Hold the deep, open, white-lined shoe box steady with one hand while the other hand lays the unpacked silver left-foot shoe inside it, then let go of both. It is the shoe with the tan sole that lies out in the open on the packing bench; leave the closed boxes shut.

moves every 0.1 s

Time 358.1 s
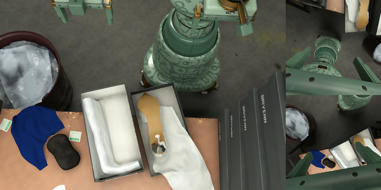C572 R466655354500600501600500495110e424618410 L551657346500600500400500504110e622588346

R500500500500500500497 L500500500500500500495
R503503496498496500500 L500503498499501500500
R507508489496491500493 L499508494497504500489
R512515480494484501500 L497515488494507500500
R516521471491478501493 L495521483492509500487
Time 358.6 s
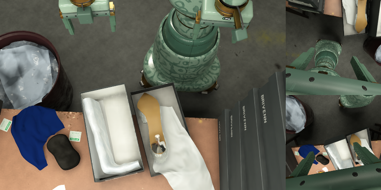C572 R470660348500600494599501513093e424617407 L550662343500600494401501512082e621590345

R519525467489474500500 L494527479491511501500
R520526466488473500494 L493530477489513501487
R521525466488472500500 L493531476488514501500
R521525466488472500493 L492531475488514501487
R521525465488472500500 L492532474487514501500
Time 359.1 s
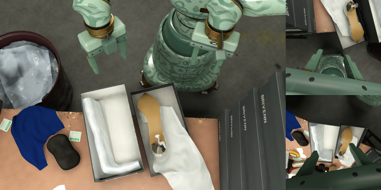C572 R481675330508597476580508559080e427618397 L546679330495597475407504536055e618602339

R521525466488473500493 L492532475487514501487
R522525467488473500500e508505479 L492531476488514501500
R522525467488472500494 L492531475488514501486
R522524467488472500500 L492531475488514501500
R522525467488473500493 L492530475487514501487
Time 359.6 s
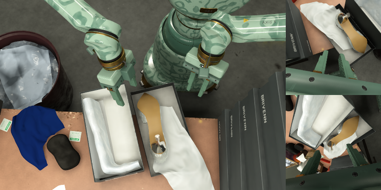C572 R492689311523591465541524588060e431622384 L542696316485589457419514557016e617618336

R522525467487473500500 L492530476487514501500
R522525468487473501493 L492531476488514501492
R521524469488473501500 L492529477489513501500
R521524469489474500497 L493526479489512501495
R518521473490477500500 L494521483491510501500
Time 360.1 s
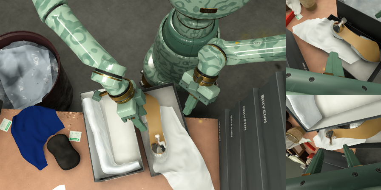C572 R503701296540584463499541591050e439632371 L537711305473579446433525570000e618635335

R514516480492482500500 L496515488493507500500
R509509488494489500500 L498508493496504500500
R503504495
R500500499 L501500500
hold
L500500500
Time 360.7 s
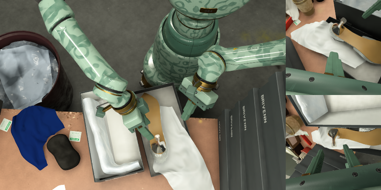C572 R507706290547581464483549586050e444638366 L536715302469576443439530573000e618639336

hold
R501501500500500500497 L500502499
R503505498500499499500 L501510491499500501500
R506510496501499498493 L501521482499499501500
R511517493501499498500 L499531474499498501500e487521505
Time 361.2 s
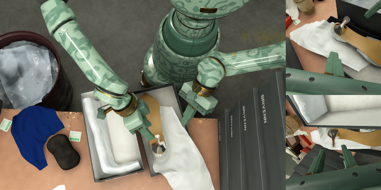C572 R508709289548580465483548586042e445640365 L536720298468575442438530572000e617643336

R514522490500499498500 L496536472e481524508
R515523490500499498500 L494535475499500500500e478525510
R514520491500499498500 L493531480499500500500e477523511
R511516493 L494522487
R508512495 L496513493
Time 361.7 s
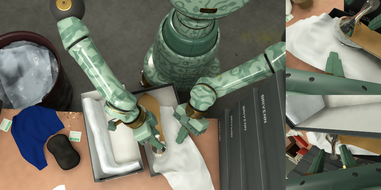C572 R515719284552579466483548586042e454648360 L534737286469575441437530572000e606655341

R506509497 L498510496
R505507497 L499510499
hold
L500507500
hold
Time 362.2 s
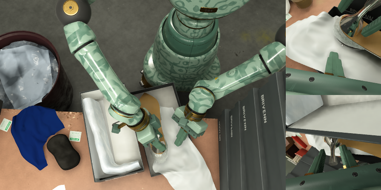C572 R518723283552579466483549586042e456651359 L533740285469574440437531571000e604657343

R500500499
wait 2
R500500499500500500460
R500500500500500500460
R500500500500500500466
R499502499500500500500
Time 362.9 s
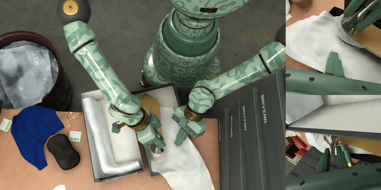C572 R518723283552579467483548586016e457650358 L533740285468574440437531571000e603658343

hold
R498497498500500498500 L500508501
R497490498502500496500 L500511501
R495481498505499493500e496494501 L500512501
R494474499507499490500
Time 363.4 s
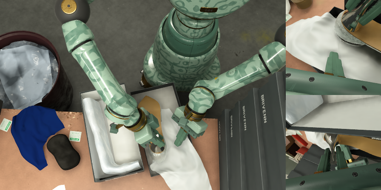C572 R517719283557576470485546588015e455650359 L533740284468573440437531571000e603658343

R495474501508498488500 L501512501
R495479504509498486500
R497482506510498485500
R501483506510498485500
R503482505509498486500e503511502
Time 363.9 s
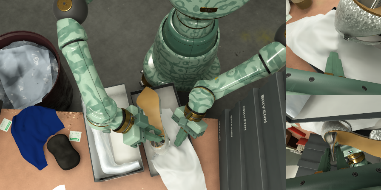C572 R516707286576563484492533594014e454652361 L532740284468573440437531571000e603658343

R503480505509498486500e504512502 L501512501
R499481504507499490500e501508503
R495483502e497503504
R492484501501500498500e494501505
R490483500e493500505
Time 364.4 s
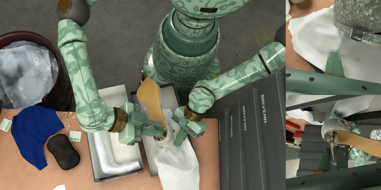C572 R515698289585553492494524597013e454656362 L532740284468573440437531571000e603658343

R491487499e495500504
hold
hold
hold
hold
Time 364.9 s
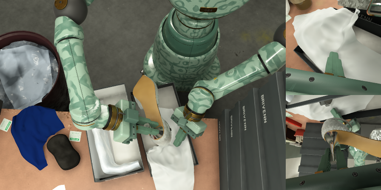C572 R513695289585552491495525597013e453656364 L532740284468573440437531571000e603658343

L503512502
hold
R501501498
hold
R501501498
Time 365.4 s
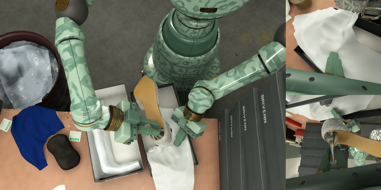C572 R513695289585553491495525597013e453656363 L532740284468573440437531571000e603658343

L503512502
hold
R500500499501500500500
hold
L503512501
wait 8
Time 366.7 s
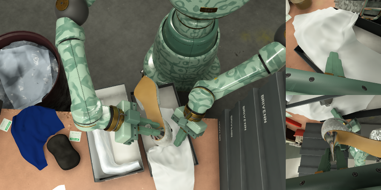C572 R514695288585553491495525597013e454656363 L532740284468573440437531571000e603658343

hold
hold
hold
hold
hold
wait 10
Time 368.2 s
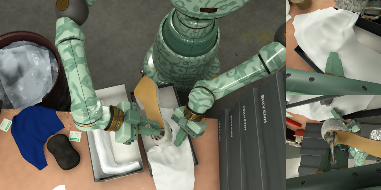C572 R514695288585553491495525597013e454656363 L532740284468573440437531571000e603658343

hold
hold
hold
hold
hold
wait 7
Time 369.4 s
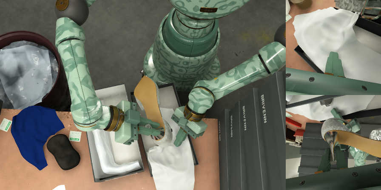C572 R514695288585553491495525597013e454656363 L532740284468573440437531571000e603658343

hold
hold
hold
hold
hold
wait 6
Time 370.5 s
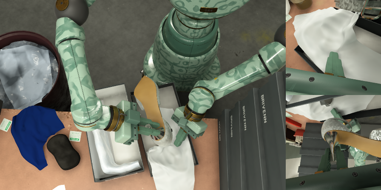C572 R514695288585553491495525597013e454656363 L532740284468573440437531571000e603658343

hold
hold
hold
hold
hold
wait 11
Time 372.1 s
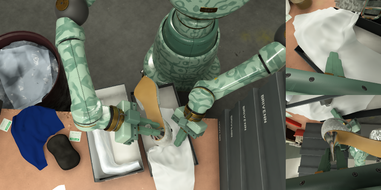C572 R514695288585553491495525597013e454656363 L532740284468573440437531571000e603658343

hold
R496496497499500504500 L503499505
R492492496497500508500 L505484509
R488487496494499511500 L505465510e518471486
R486484497493499513500 L504453514500500500510e520464486
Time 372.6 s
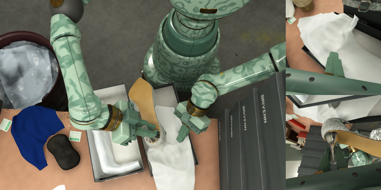C572 R510691286577562488490530595013e451652363 L534730288469574441437530571000e609652339

R485486495493499514500 L497453519501503502507e516467489
R484491494493499514500 L487459524502506504510e512473493
R483496494493499514500 L474469530502509506500e503483497
R481499494493499514500 L464477534503511508506
R481501494492499514500 L460482536503512509500
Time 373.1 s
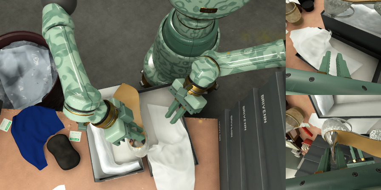C572 R500688283559578479479540589013e448645364 L522713302453572449445521581016e613640336

R481502494493499514500 L460484536503512509506
R481502493493499514500 L461484536504513509500
R481501493493499514500 L461484536504513510506e487499502
R481501494492500514500 L461484536503513510500
R482501494492500514500 L461484537503513509508
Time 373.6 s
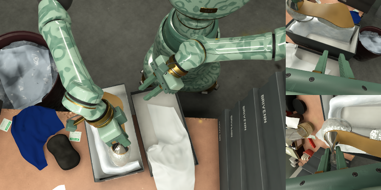C572 R490690279537587468466545583013e446642365 L500704322431564467463508593036e606641337

R485501495494499512500 L460488535504512509500
R488500496496499509500 L460495531503511509500
R493500498498500505500 L463513520502508506500
L468529508501504503500
L474534500500502502500
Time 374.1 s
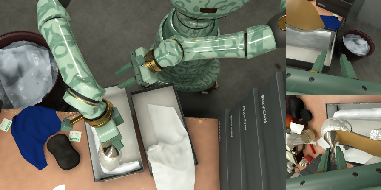C572 R485690277528589463460546580013e445641365 L480710333420558481477500597036e593648343

L482532497
L488524496
R500499501500500501500 L492516497
R500499501 L496509498500499500500
hold
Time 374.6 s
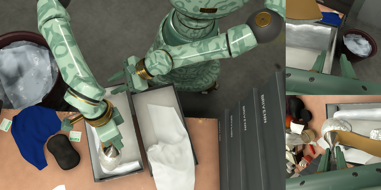C572 R485690277527589463460545580013e445641365 L475719331420557481477500597036e583655350

hold
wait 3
R499498502
R499498503
hold
hold
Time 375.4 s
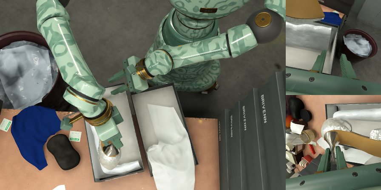C572 R485690278527589463460546580013e445641366 L475719331420557481477500597036e583655350

hold
L501500501500500500464
hold
L500499501
hold
R500504501500500502500
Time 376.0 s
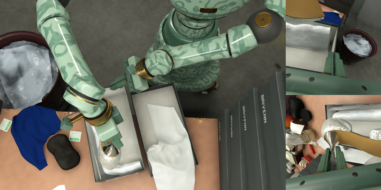C572 R485690278527589463460545580013e445641366 L475719331420557481477500597003e583655350

R501514501499500507500
R502525501497500512500
R502532502497500515500
R502536502497500516500e508509494
R502537502497500517500e511510492
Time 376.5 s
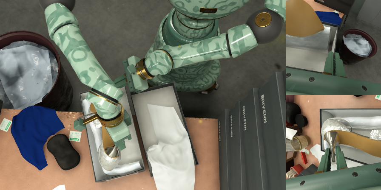C572 R486702278511591459452540578013e448645364 L475719331420557481477500597003e583655350

R501537501497500517500e513513492
R501536501497500515500e514516494
R500535502498499510500e513516495
R500531502502498503500
R502525504506496497500
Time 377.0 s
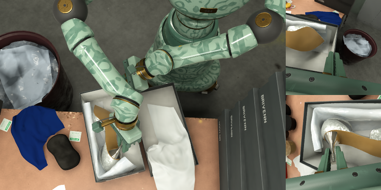C572 R486724279490589456442531575013e454653361 L475719331420557481477500597003e583655350

R505515504509494494500
R506509505510494494500
R506507504509495495500
R506506503509496496500
R505505503508497496500
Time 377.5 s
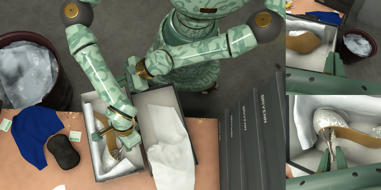C572 R489730281503596471438524574014e458654359 L475719331420557481477500597003e583655350

R504504502506498497500
R501502502503499498500
R500501501
hold
hold
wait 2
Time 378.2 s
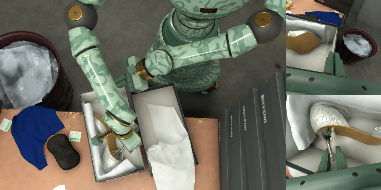C572 R490731281506597477437522574014e460655357 L475719331420557481477500597003e583655350

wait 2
R500499501500500500500
hold
R500499500
hold
R500499501
hold
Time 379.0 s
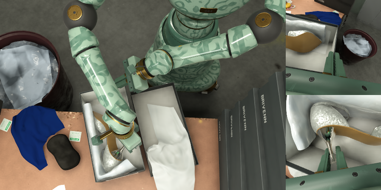C572 R490731281506597477437522574014e460655358 L475719331420557481477500597003e583655350

hold
hold
R501499500500500500528
hold
hold
hold
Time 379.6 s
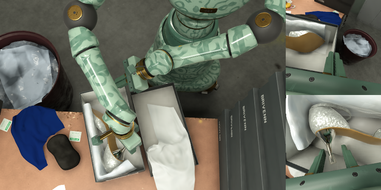C572 R490731281506597477437522574042e460655358 L475719331420557481477500597003e583655350

R500499501
R499494500
R498486500
R497474500
R494465501 L501499501500500500533
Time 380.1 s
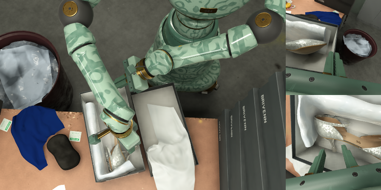C572 R489723281506597476437522574042e458652358 L475719331420557481477500597003e583655350

R489460504
R483459507 L501498501
R477461511 L505492502
R472465514 L511484503
R470467516 L519474504
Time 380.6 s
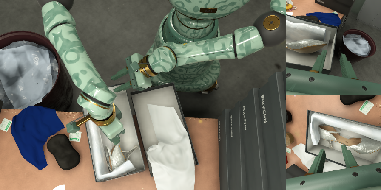C572 R477702286506597476437522574042e447642364 L478715332420557481477500597036e587654348

R470467516 L525466506
R475472513 L529463508
R481479510 L530464508
R490489506 L526471507
L521478506e521482491
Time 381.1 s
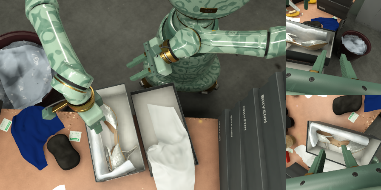C572 R467691291506597476437522574042e439637372 L493697336420557481476500597036e605646339

Re500496500 L512488504e511487495
R500499500 Le503495499
hold
hold
hold
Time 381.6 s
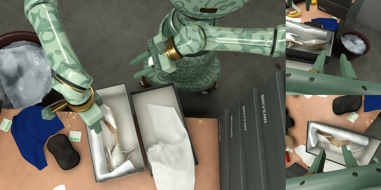C572 R467691291506597477437522574042e439635372 L495695336420557481477500597036e608642337

hold
hold
hold
hold
hold
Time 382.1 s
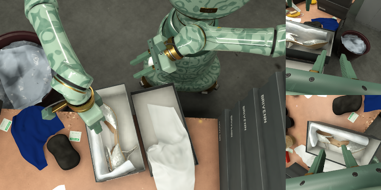C572 R467691291506597477437522574042e439635372 L495695336420557481477500597036e608642337

done
